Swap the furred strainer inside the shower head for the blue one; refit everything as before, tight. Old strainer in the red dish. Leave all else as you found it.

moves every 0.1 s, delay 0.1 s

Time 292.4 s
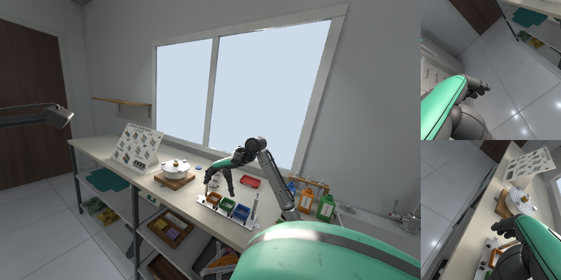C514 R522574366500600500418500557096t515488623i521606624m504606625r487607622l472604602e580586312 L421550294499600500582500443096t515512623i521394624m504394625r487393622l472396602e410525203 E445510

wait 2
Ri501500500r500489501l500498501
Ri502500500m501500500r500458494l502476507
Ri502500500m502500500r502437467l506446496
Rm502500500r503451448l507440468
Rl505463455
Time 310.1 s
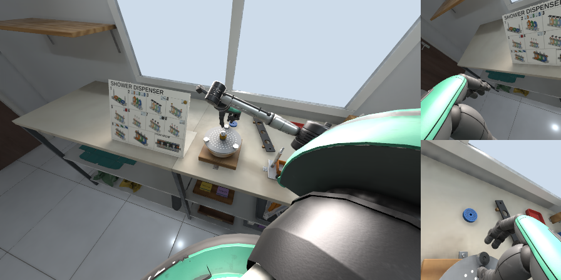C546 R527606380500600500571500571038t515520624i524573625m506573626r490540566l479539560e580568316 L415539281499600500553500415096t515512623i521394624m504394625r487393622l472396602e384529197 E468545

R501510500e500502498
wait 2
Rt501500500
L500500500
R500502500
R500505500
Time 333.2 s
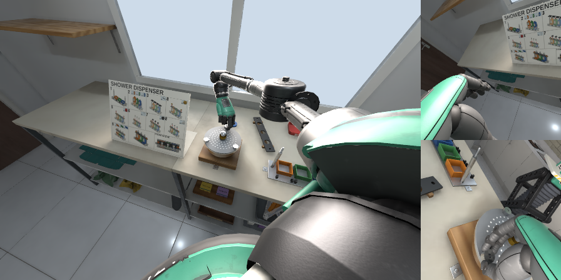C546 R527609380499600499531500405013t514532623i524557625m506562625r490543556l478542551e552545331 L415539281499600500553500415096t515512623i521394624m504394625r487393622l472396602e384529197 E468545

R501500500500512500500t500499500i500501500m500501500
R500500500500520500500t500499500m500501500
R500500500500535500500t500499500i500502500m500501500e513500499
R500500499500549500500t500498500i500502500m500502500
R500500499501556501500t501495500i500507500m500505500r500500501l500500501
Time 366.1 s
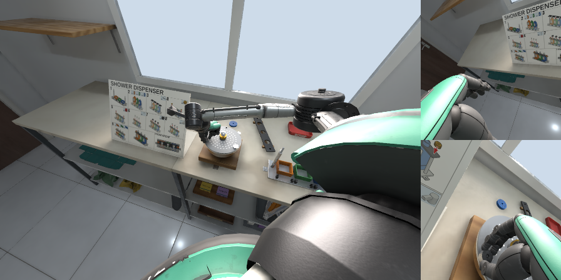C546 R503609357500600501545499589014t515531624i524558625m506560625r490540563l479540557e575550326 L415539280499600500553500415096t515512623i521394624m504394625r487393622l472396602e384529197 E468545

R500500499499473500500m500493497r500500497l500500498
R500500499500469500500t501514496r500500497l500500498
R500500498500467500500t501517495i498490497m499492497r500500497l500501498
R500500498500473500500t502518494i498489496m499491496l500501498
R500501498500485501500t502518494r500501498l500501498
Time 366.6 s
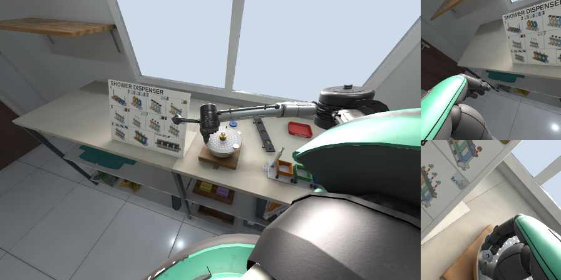C546 R503608357501600500498500600013t515531624i524559626m506560625r491540559l479540553e586545322 L415539280499600500553500415096t515512623i521394624m504394625r487393622l472396602e384529197 E468545

Rl500501498
hold
Rr499501499l500501499
R500500499500499500500
R500500499500493500500
R500501499499484500500r500502499
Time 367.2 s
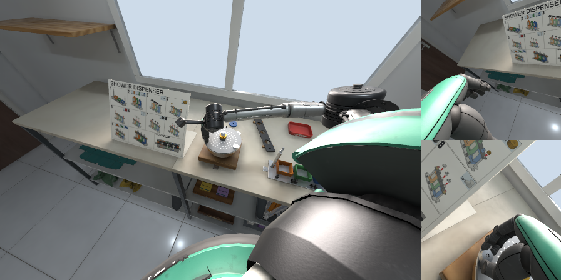C546 R503608357500600501488499599013t515532624i524559626m506560625r490542557l478542551e590544320 L415539280499600500553500415096t515512623i521394624m504394625r487393622l472396602e384529197 E468545

R500501498499467500500
R501501498499453500500
R501501498500449500500
R501501498500453500500
R501501499500457500500
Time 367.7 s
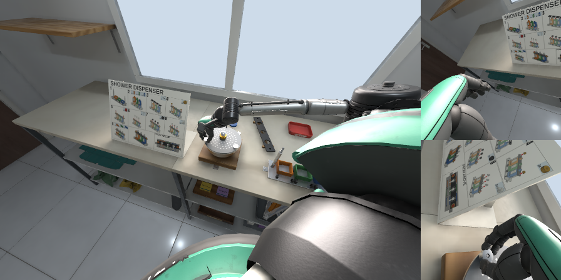C546 R502609357500600500430500571013t515532624i524559626m506561625r490543556l478542551e598540314 L415539280499600500553500415096t515512623i521394624m504394625r487393622l472396602e384529197 E468545

R502501499500459500500
R502501500500460500500e495496505
R502501500499460500500
R502501500499459500500
R502502500499453499500
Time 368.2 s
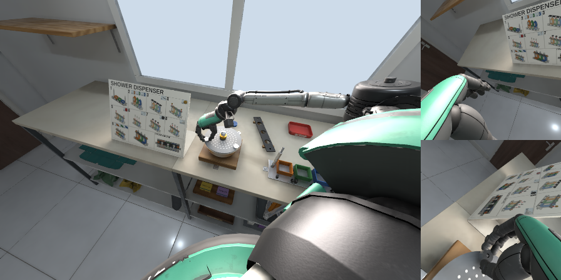C546 R503608357500600500400500508013t515532624i524559626m506561625r490543556l478542551e598539316 L415539280499600500553500415096t515512623i521394624m504394625r487393622l472396602e384529197 E468545

R502502500500446499500
R502502501499442499500
R502502501499441499500
R502502501499441499500e448507520
R502501501500443498500
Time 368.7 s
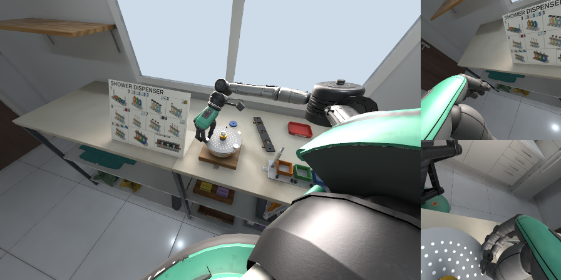C546 R503608357499600500435499424013t515532624i524559626m506561625r490543556l478542551e581544325 L415539280499600500553500415096t515512623i521394624m504394625r487393622l472396602e384529197 E468545

R502501501500460498500
R502501501499481498500
hold
hold
hold
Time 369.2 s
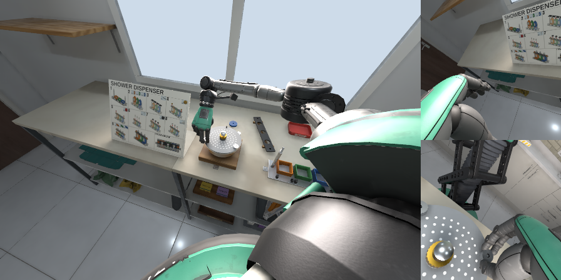C546 R503608357499600499476499403013t515532624i524558625m506561625r490543556l478542551e566545330 L415539281499600500553500415096t515512623i521394624m504394625r487393622l472396602e384529197 E468545

R501501500500502499500t501511497i498493498m500495498
R501501500500505499500t500502500i500499500m500499500
R501501500500511500500t500499500i500501500m500501500
R501502500500519500500t500499500i500501500m500501500
R501502500500534500500t501498500i500502500m500502500e530497492
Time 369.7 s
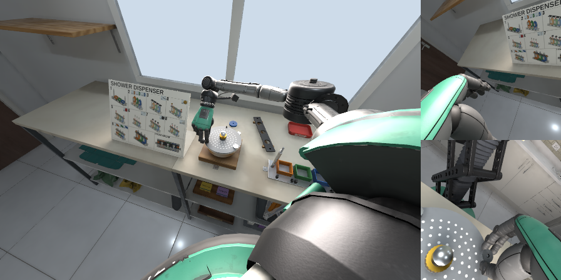C546 R502608357499600500466499406016t515530624i525560626m506562625r490543556l478542551e568545329 L415539280499600500553500415096t515512623i521394624m504394625r487393622l472396602e384529197 E468545

R500501500500548500500t501498500i500503500m500502500
R500499499500555500500t501493500i500511500m500507500r500498502l500499502
R501499499500556501500t500495500i500512499r500499504
R500499499500555501500i499509499r500497504l501498506
R500499499500554501500i499502500m500502500r500499505l500499503
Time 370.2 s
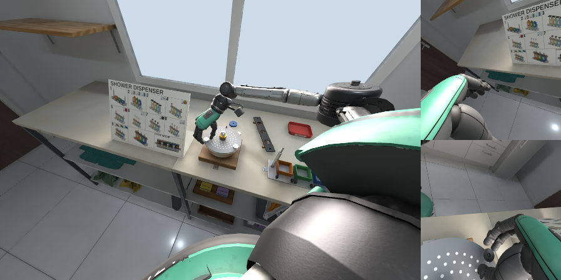C546 R503609357500600500407500463031t515524624i525571625m506569625r490542559l478541553e587543322 L415539280499600500553500415096t515512623i521394624m504394625r487393622l472396602e384529197 E468545

R499499499501549501500i499498500r500500504
R499499499501543501500r500500504l501499503
R499499498500539501500i500499500r500500502e511492492
R499499499499538501500r500500502
R499499499500540500500r500500502l500500502
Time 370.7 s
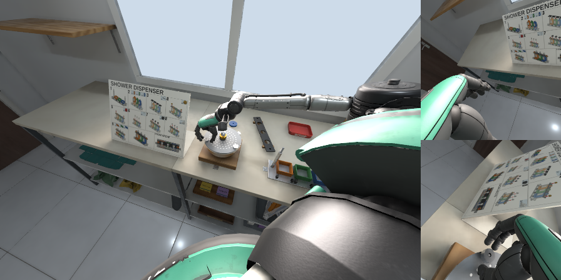C546 R503609356500600500408500540032t515524624i523571625m506570625r490540564l479539558e599539314 L415539281499600500553500415096t515512623i521394624m504394625r487393622l472396602e384529197 E468545

R499500499500544500500l500500501
R499499501501548500500
R499499502501552500500
R499499502500555500500
R499500501500557500500
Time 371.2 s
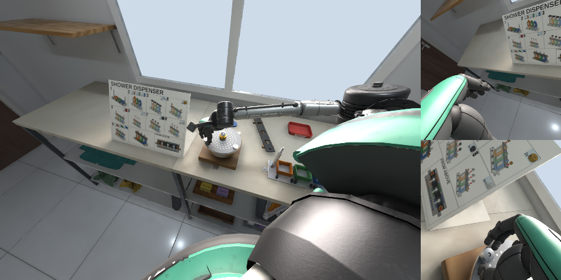C546 R502609356500600500465500594032t515524624i524571625m506570625r490540566l479539559e596541317 L415539281499600500553500415096t515512623i521394624m504394625r487393622l472396602e384529197 E468545

R499500501500557499500
R500500501500557499500e450516520
R500500501500557499500
R500499501500557499500
R501500500499550499500e459506509
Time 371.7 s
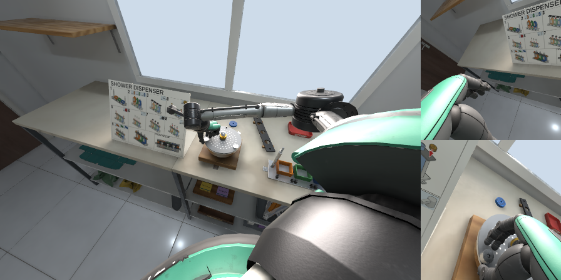C546 R502609357499600501559500581032t515524624i524571625m506570625r490540566l479539559e575550326 L415539280499600500553500415096t515512623i521394624m504394625r487393622l472396602e384529197 E468545

R501500500499531499500
hold
hold
hold
hold
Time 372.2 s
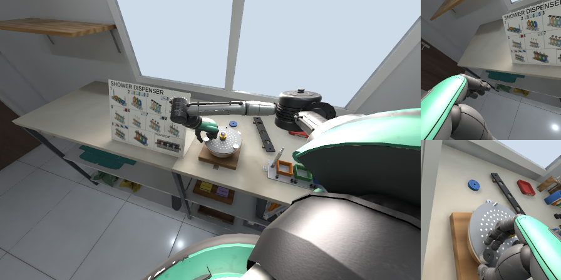C546 R502609357500600500584500554032t515524624i524571625m506570625r490540566l479539559e564552328 L415539281499600500553500415096t515512623i521394624m504394625r487393622l472396602e384529197 E468545

Rt500504500i500496500m500496500
hold
Rt500504500i500496500m500496500
Rt500504500i500496500m500496500
Ri500496500m500496500
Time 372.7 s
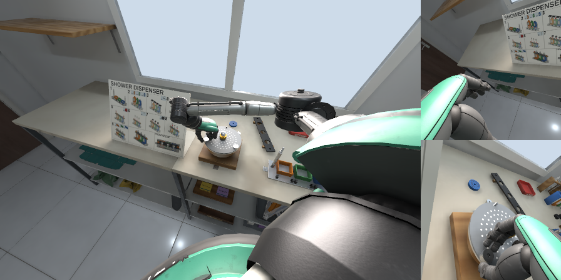C546 R502609357500600500584500554023t515528624i524566625m506566625r490540566l479539559e564552328 L415539280499600500553500415096t515512623i521394624m504394625r487393622l472396602e384529197 E468545

Rt500504500i500495500m500496500
Rt499504500i500495500m500496500
Rt499501500i500495500m501500500
Rt500501500i500499500m500499500
Rt501509497i499497498m500495498r500500499l500500499
Rt501515496i499494498m500492497r500500497l500500497
Rt501514496i499494498m500493497l501500497
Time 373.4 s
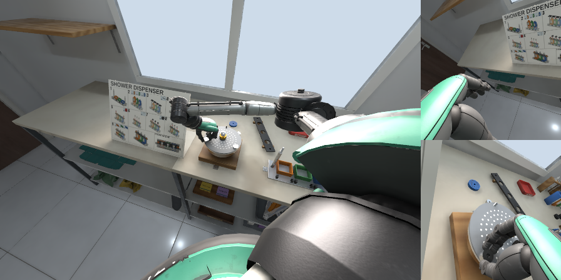C546 R502609357500600500584500555015t515532624i524561625m506562625r490540566l479539559e564552328 L415539280499600500553500415096t515512623i521394624m504394625r487393622l472396602e384529197 E468545

R500500499500494499500i499494498r500500497
R500500499500486500500m499492497r500500497l501501497
R500500500500471500500r500500497e520488499
R500500499500456500500
R500499499500446500500m500493497r500500497l500500498
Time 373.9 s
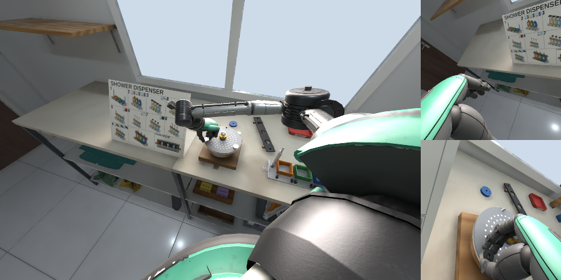C546 R502609357500600500566500575014t516533624i524560625m506562625r490540561l479540554e568550328 L415539280499600500553500415096t515512623i521394624m504394625r487393622l472396602e384529197 E468545

R500500498500443500500t500514495i499494498l500500498
R500500498500443500500t500516495i499492498m500492497r500501497
R501500498500443500500t500517494i499491497m500491496l500501499
R501500498499444500500t500518494m500490496l500501499
R501500498499445500500r499501499
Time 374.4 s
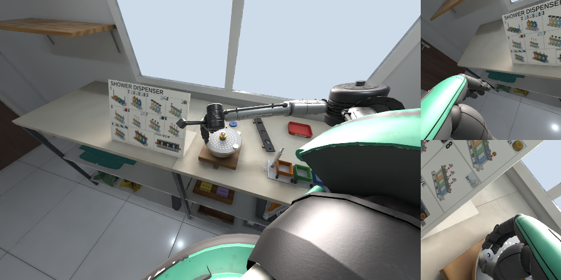C546 R502609357501600500474500597013t516533624i524560625m506562625r491541557l479540552e590543320 L415539280499600500553500415096t515512623i521394624m504394625r487393622l472396602e384529197 E468545

R501500499499449501500l500501499
R501500499499454501500i498491497m499489495r499501499
R501500499500458501500e504494497
R501500500500461501500
R501500501499462501500
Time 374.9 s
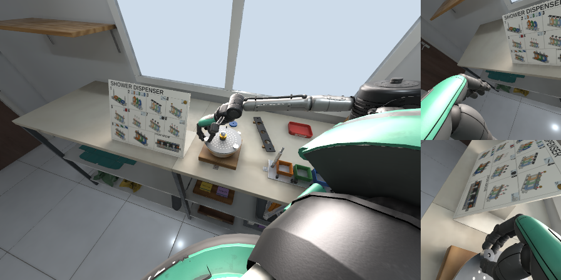C546 R503609356501600501411500546013t516534624i524560625m505562625r490542556l478542551e600538314 L415539280499600500553500415096t515512623i521394624m504394625r487393622l472396602e384529197 E468545

R501500501499461500500
R501500501500459500500
R501501501500453500500
R501501501500448499500e467508521
R501501500500444499500
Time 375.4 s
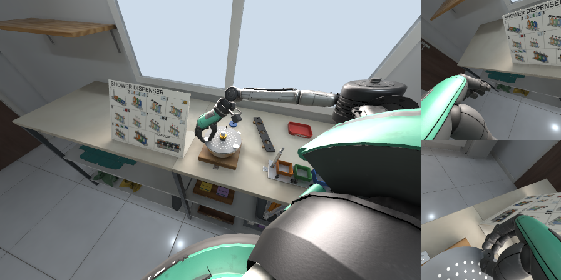C546 R503608357500600500403500474013t516533624i524560625m505562625r490542556l478542551e593540319 L415539280499600500553500415096t515512623i521394624m504394625r487393622l472396602e384529197 E468545

R500501500500443499500
R500501500499442499500e449506520
R500501500499443499500
R500500500500458499500
R500500500500480499500
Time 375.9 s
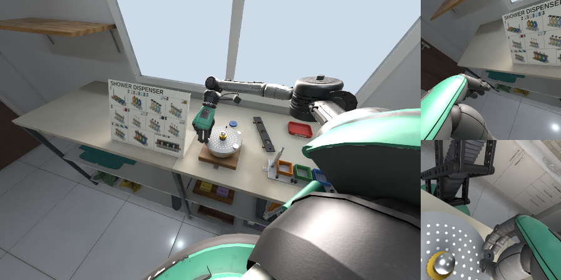C546 R503608357499600499467499406013t516533624i524559625m505561625r490542556l478542551e571543328 L415539280499600500553500415096t515512623i521394624m504394625r487393622l472396602e384529197 E468545

hold
Rm500491497r500501499
Rt499513496i499495499m501494498
Rt499509497i499496499m500496498
R500501500500502499500t500502499i500499499m500499499r500499500
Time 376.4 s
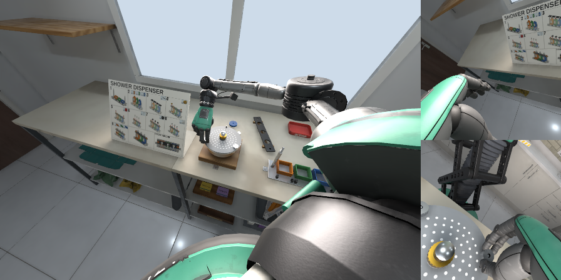C546 R503608357500600499476499403013t516533624i524560625m506562625r490543556l478542551e566543330 L415539280499600500553500415096t515512623i521394624m504394625r487393622l472396602e384529197 E468545

R500501500500505500500t500499500i500501500m499500500
R500501500501512500500m500501500
R501500500501522500500t500499500i500502500m500502500
R501500500500537500500t500498500i500503500m500503500e534496490
R501500499500550501500t500493500i500508500m500507500r500499502l500499501
